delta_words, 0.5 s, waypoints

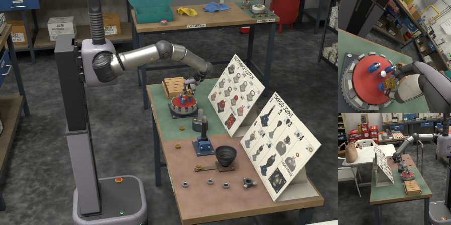R 88 1028 1885, 0 100 0, -82 0 58, 18, tips 12 24 104, 20 54 105, 5 54 105, -8 34 50. Base. Camera 1123, -1 52 86, 100 2 0

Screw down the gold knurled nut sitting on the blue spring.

R right 1 up 1 cw 72 close 16t503523492i498489497m499488495r500501497 B500500500
